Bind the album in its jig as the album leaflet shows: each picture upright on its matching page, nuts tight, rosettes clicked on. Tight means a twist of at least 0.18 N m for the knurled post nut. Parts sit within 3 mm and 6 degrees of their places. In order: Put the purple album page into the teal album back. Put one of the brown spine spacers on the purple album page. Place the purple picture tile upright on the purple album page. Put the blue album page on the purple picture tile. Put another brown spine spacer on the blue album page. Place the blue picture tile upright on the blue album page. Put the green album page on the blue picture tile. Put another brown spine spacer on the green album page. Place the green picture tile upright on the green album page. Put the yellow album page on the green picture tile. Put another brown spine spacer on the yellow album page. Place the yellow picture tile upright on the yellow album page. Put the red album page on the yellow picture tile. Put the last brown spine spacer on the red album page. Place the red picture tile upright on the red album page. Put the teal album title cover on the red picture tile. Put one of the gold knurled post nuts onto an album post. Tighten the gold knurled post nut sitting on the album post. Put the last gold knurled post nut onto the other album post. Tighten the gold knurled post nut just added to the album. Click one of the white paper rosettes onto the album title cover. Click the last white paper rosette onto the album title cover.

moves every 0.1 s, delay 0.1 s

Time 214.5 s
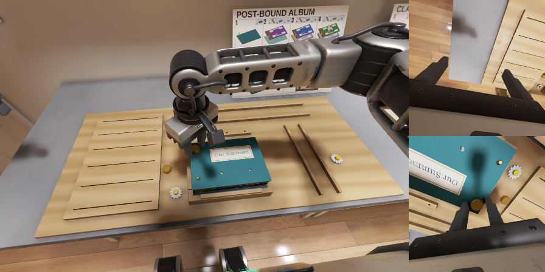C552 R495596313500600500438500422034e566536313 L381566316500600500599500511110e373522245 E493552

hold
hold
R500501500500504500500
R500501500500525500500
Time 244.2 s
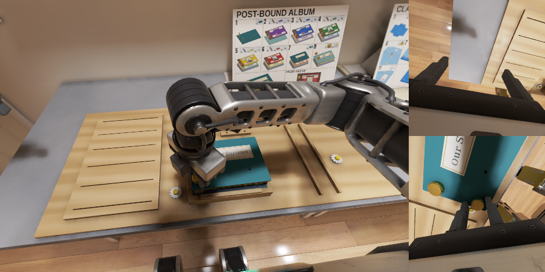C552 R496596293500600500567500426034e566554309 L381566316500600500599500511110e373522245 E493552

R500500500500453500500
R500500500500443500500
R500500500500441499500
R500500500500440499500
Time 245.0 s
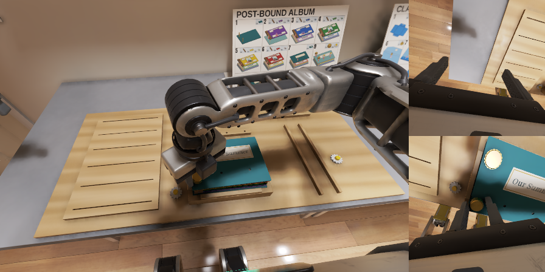C552 R496596293500600501573499568034e566546312 L381566316500600500599500511110e373522245 E493552

R501500500500440500500
R500500500500440500500
R500499500500441499500
R500500500500441499500
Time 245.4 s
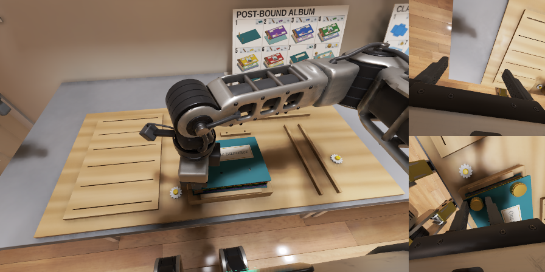C552 R496596293500600501493499600034e566543313 L381566316500600500599500511110e373522245 E493552

R500500500499440500500
R500500500499440500500
R500500500500441500500
R500500500500441500500
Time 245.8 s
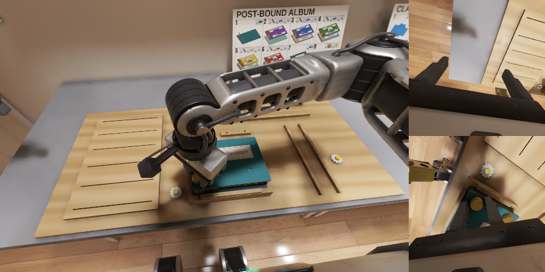C552 R497596293500600500418500557034e566539313 L381566316500600500599500511110e373522245 E493552

R500500500500440500500
R500500500500440499500
R500500500500441499500
R499500500500441500500
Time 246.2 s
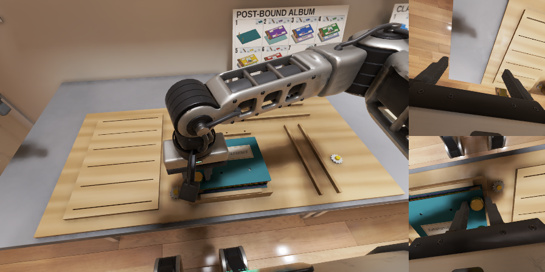C552 R497596293500600501404501472034e565536313 L381566316500600500599500511110e373522245 E493552

R500500500500440500500
R500500500500440499500
R500500500500445499478
R500500500500466500500
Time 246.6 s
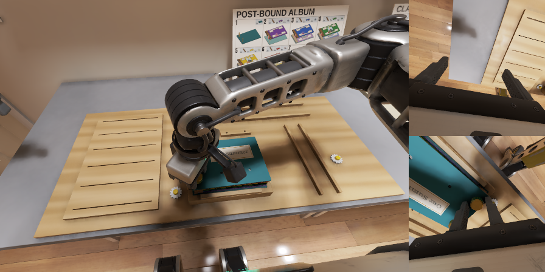C552 R496596293500600501461501408034e565534314 L381566316500600500599500511110e373522245 E493552

R500500500500487500500
hold
R500500500500504500500
R500500500500525500500
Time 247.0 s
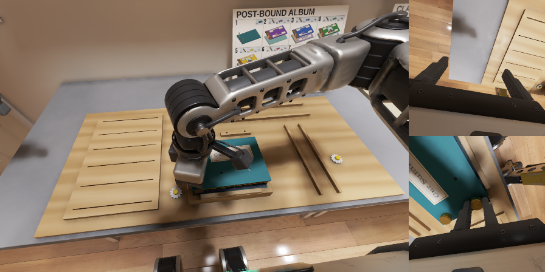C552 R496596293500600501481501402023e565533314 L381566316500600500599500511110e373522245 E493552

R500500500500548500500e500502500
R500500500500558500500
R500500500500559500500
R500500500500559501500
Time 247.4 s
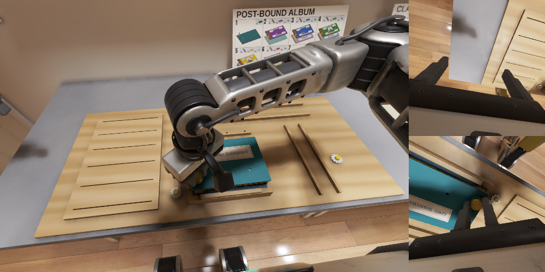C552 R496596293501600500422501437023e565534314 L381566316500600500599500511110e373522245 E493552

R500500500500560501500
R500500500500560501500
R500500500500560501500
R499500500500559501500
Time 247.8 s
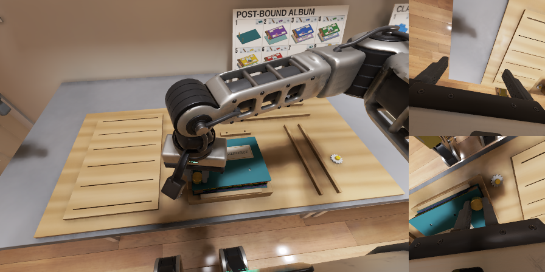C552 R497596293501600500402500521023e566537313 L381566316500600500599500511110e373522245 E493552

R499500500500559501500
R499500500501560501500e499504499
R499500500501560501500
R499500500501560501500
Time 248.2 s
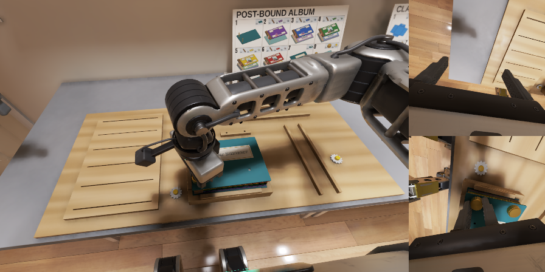C552 R497597293501600500455500589023e566540313 L381566316500600500599500511110e373522245 E493552

R499500500501560501500
R499500500501559501500
R499500501501559501500
R499500501501560501500
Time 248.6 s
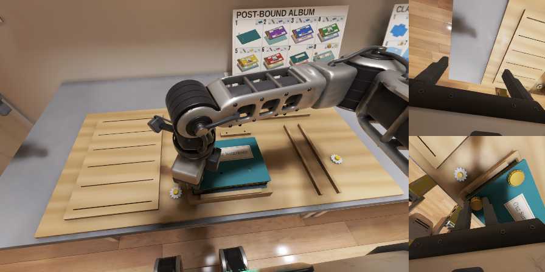C552 R497597293501600500541500591023e566544312 L381566316500600500599500511110e373522245 E493552

R499500501501560501500
R499500501501560500500e499506499
R499500501501560500500
R499500501501560500500
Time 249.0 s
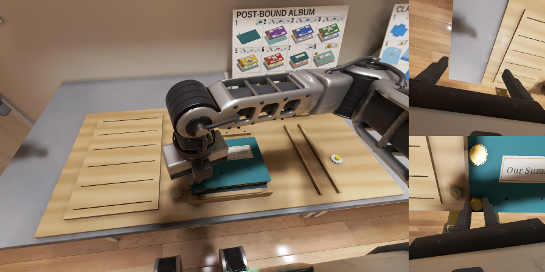C552 R497597293500600500597500525023e566548311 L381566316500600500599500511110e373522245 E493552

R500500501501559500500
R500500501501559500500
R500500501501556500500
R500500501500535500500
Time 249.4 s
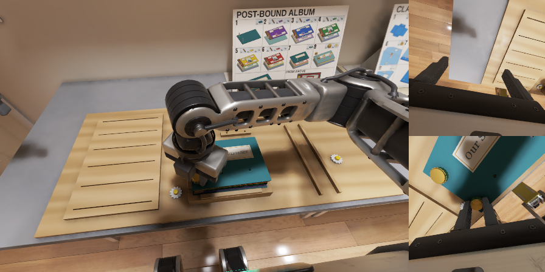C552 R497597293501600500581500441023e566552310 L381566316500600500599500511110e373522245 E493552

R500500501500513500500
hold
hold
R500500501500499500511
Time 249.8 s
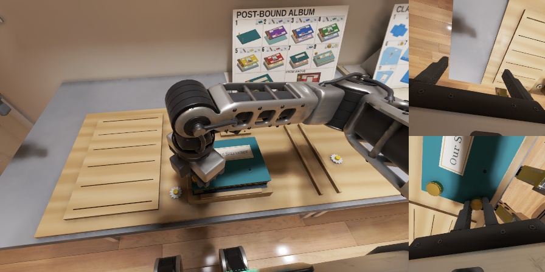C552 R496597293501600500566500425023e565554310 L381566316500600500599500511110e373522245 E493552

hold
hold
hold
R500500500500496500500
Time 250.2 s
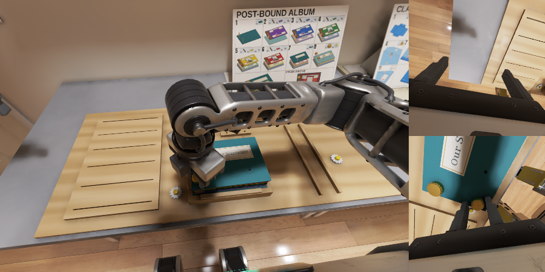C552 R496597293501600500566500425034e565554309 L381566316500600500599500511110e373522245 E493552

R500500500500475500500
R500500500500453500500
R500499499500442500500
R500500499500440500500
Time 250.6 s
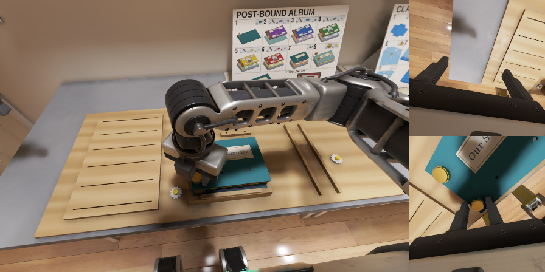C552 R496597293501600500593500464034e565552310 L381566316500600500599500511110e373522245 E493552

R501500500500440500500
R500500500500441500500
R500500500500441500500
R500500500500441499500
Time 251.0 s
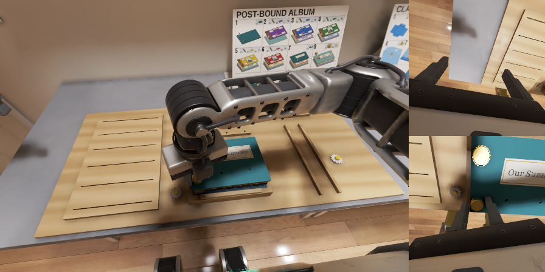C552 R496597293500600501587500550034e566547311 L381566316500600500599500511110e373522245 E493552

R500500500500440499500
R500500500499440500500
R500500500499441500500
R500500501500441500500
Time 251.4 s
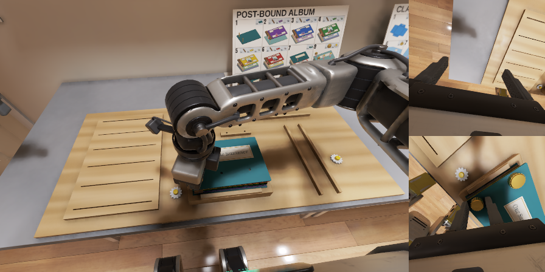C552 R497597293500600500515500599034e566543312 L381566316500600500599500511110e373522245 E493552

R500500500500440500500
R500500500500440499500
R500500500500441499500
R500500500500441500500
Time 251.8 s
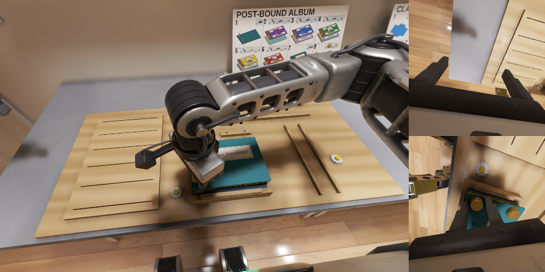C552 R496597293501600501433500574034e566540313 L381566316500600500599500511110e373522245 E493552

R500499500499440500500
R500500500499440500500
R500500500500441500500
R500500500500441500500
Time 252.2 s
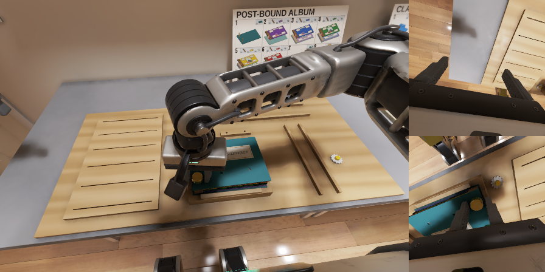C552 R496597293500600500400500494034e566537313 L381566316500600500599500511110e373522245 E493552

R500500500500440499500
R500500500500440499500
R500500500500441500500
R500500500500445500478
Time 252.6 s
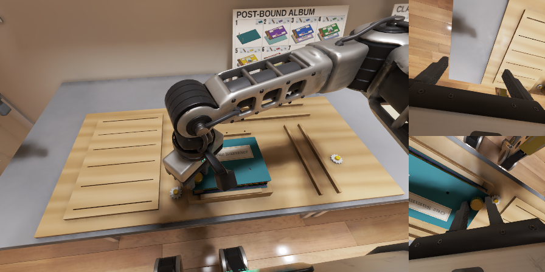C552 R497596293500600500442501418034e565534314 L381566316500600500599500511110e373522245 E493552

R500500500500465500500
R500500500500487500500
hold
R500500500500504500500
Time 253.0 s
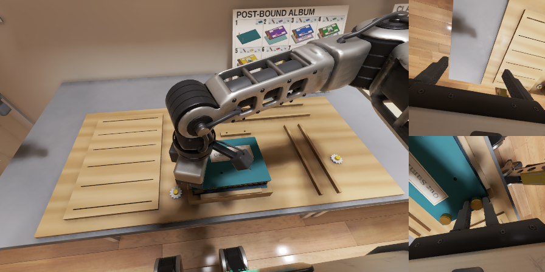C552 R496597293500600500481500402024e565533314 L381566316500600500599500511110e373522245 E493552

R500500500500525500500
R500500500500547500500
R500500500500557500500e500502500
R500500500500559500500
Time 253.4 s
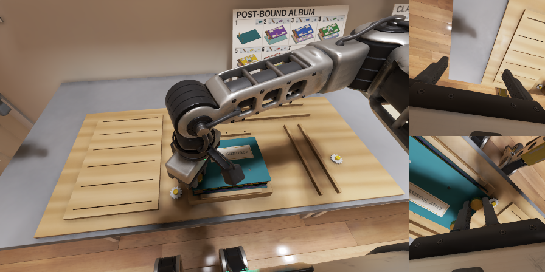C552 R496597293500600500439500421024e565534314 L381566316500600500599500511110e373522245 E493552

R500500500500560500500
R500500500500560500500
R500500500500559500500
R500500500501559500500
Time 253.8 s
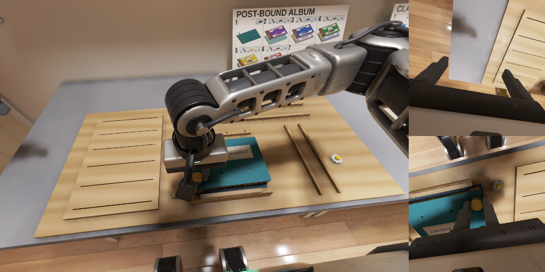C552 R497596293500600500400500498024e565536314 L381566316500600500599500511110e373522245 E493552

R500500500501559500500
R499500500500559501500
R499500500500560501500
R499500500501560501500
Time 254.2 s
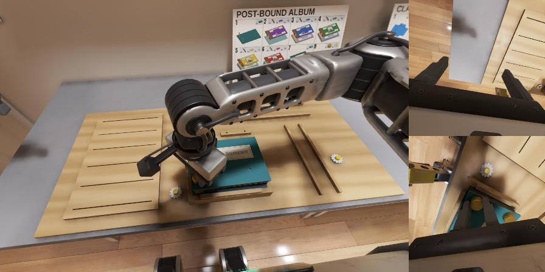C552 R497596293501600500435500576024e566539313 L381566316500600500599500511110e373522245 E493552

R499500500501559501500
R499500500501559501500
R499500500501559501500
R499500501501559501500e500505499
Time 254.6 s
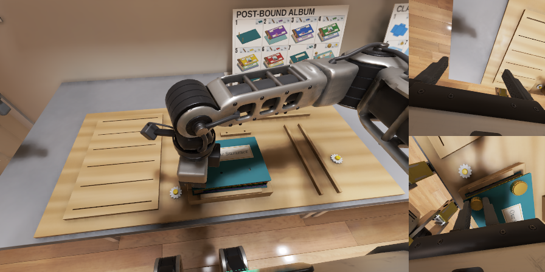C552 R497596293501600500518500598024e566543313 L381566316500600500599500511110e373522245 E493552

R499500501501559500500
R499500501500560500500
R499500501501560501500
R499500501501559501500
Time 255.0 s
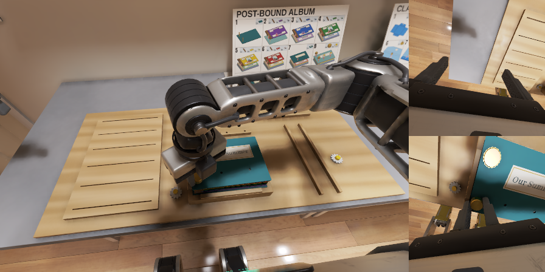C552 R497596293501600500588500548024e566546312 L381566316500600500599500511110e373522245 E493552

R500500501500559501500
R500500501500556500500
R500500501500536500500
hold
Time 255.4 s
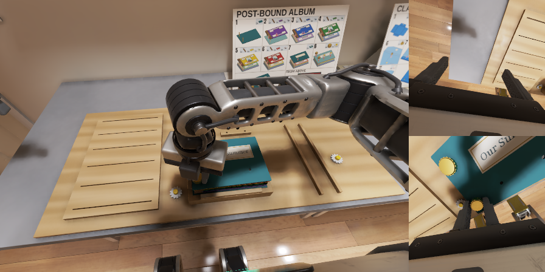C552 R497596293500600500595500469025e566550311 L381566316500600500599500511110e373522245 E493552

hold
hold
R499500500500511500500
R499500500501520500500
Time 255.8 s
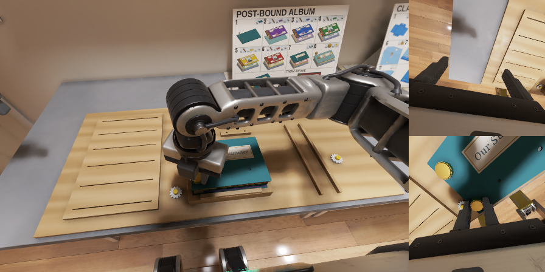C552 R497596293500600500593500463024e566551310 L381566316500600500599500511110e373522245 E493552

R499500500501515500500
hold
hold
R499500500500511501500
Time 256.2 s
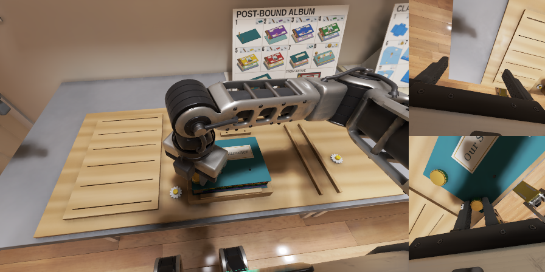C552 R497596293501600501585500447023e565552310 L381566316500600500599500511110e373522245 E493552

R499500500500519501500
R500500500500514500500
R500500500500506500500
hold
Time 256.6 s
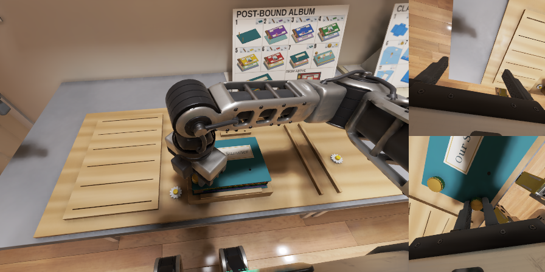C552 R497596293500600501574500432023e566553310 L381566316500600500599500511110e373522245 E493552

hold
R500500500500515500500
R500500500500527500500
R500500500500521500500
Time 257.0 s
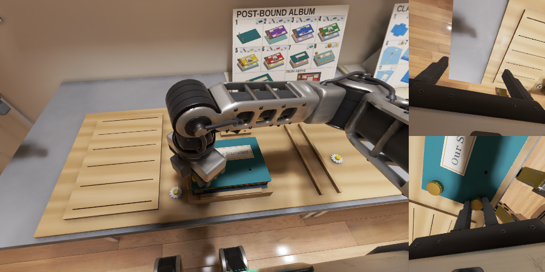C552 R497596293501600501563500423023e566553310 L381566316500600500599500511110e373522245 E493552

hold
hold
hold
R500500500500501500511
hold
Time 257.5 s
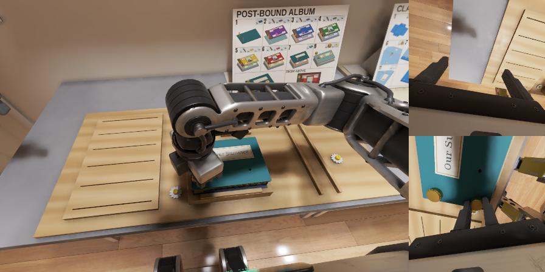C552 R497596293501600500554500416023e565555309 L381566316500600500599500511110e373522245 E493552

hold
hold
R500496500
R500491500
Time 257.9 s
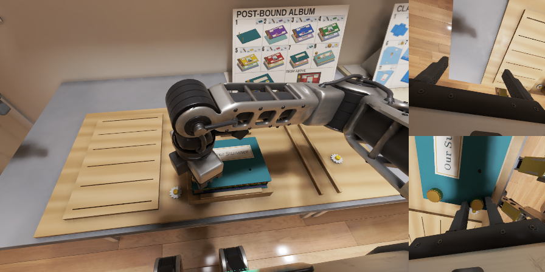C552 R497596293501600500553500415034e565555309 L381566316500600500599500511110e373522245 E493552

R500487500e498491503
R500488500e499487504
R500491500e500488504
hold
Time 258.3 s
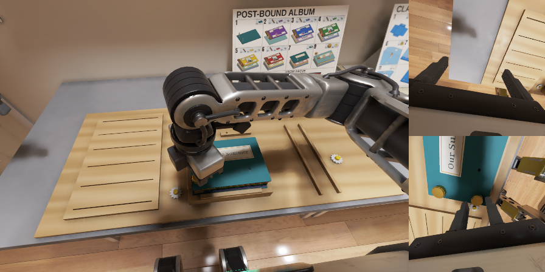C552 R497592293501600501553500415034e565551310 L381566316500600500599500511110e373522245 E493552

hold
hold
R490489498500497500491e488484505
R479482496500493500500e477475508
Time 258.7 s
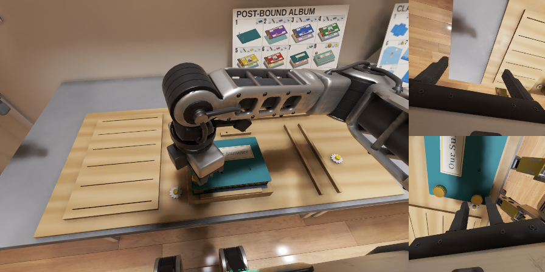C552 R496590293501600500553500415034e565550311 L381566316500600500599500511110e373522245 E493552

R470499494500490500500
R468523493500489500500
R477531495500491500500
R488527498500495501500
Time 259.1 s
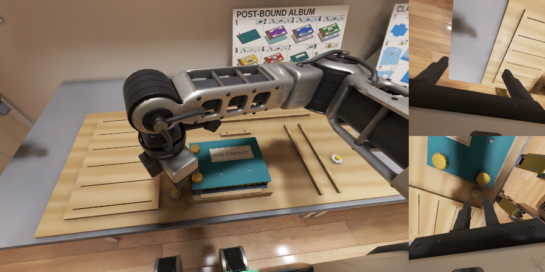C552 R484593291501600500565500424025e553546313 L381566316500600500599500511110e373522245 E493552

R496517499
hold
R500501500500500500500
hold
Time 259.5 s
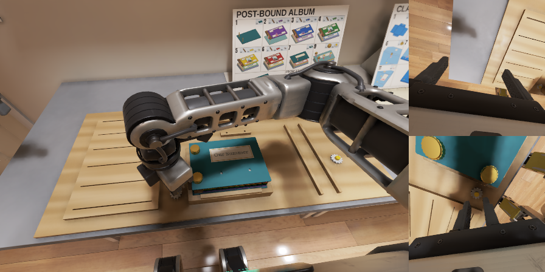C552 R482599290500600500567500426025e551549312 L381566316500600500599500511110e373522245 E493552

hold
R500510500
R500521500
R500525501
R500522501
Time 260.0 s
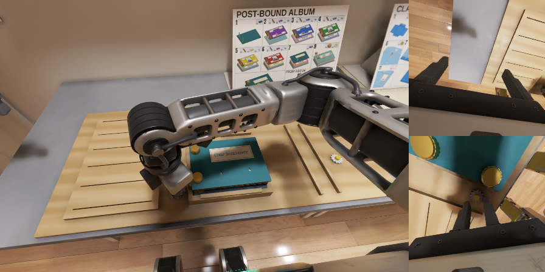C552 R482605290500600500567500426025e551552311 L381566316500600500599500511110e373522245 E493552

R500516500
R500511500
hold
R500502500
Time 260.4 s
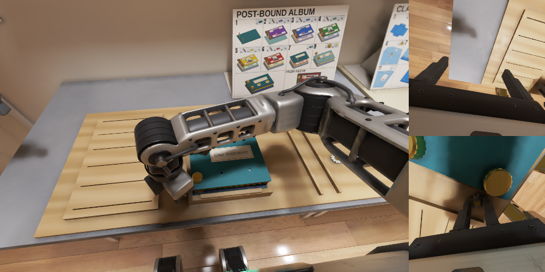C552 R482611291500600500567500426025e551555310 L381566316500600500599500511110e373522245 E493552

hold
R500500500500500500475
hold
hold
hold
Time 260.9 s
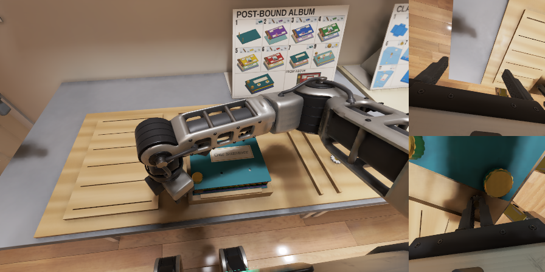C552 R482611291500600500567500426012e552555310 L381566316500600500599500511110e373522245 E493552

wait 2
R500488500
R501475500
R505465500
R510459501
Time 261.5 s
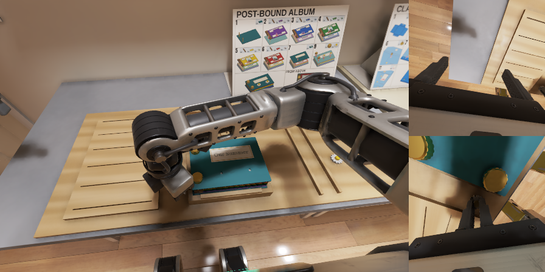C552 R482606291500600501567500426011e551553310 L381566316500600500599500511110e373522245 E493552

R519453503
R528453504e525467507
R540462505e539464504
R549474506e550476497
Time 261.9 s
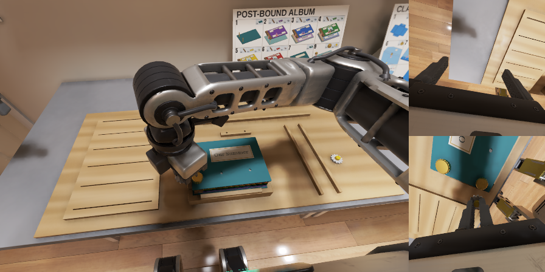C552 R490587292500600501567501426011e558542313 L381566316500600500599500511110e373522245 E493552

R555489507e560491489
R557502508
R552515507
R543524506
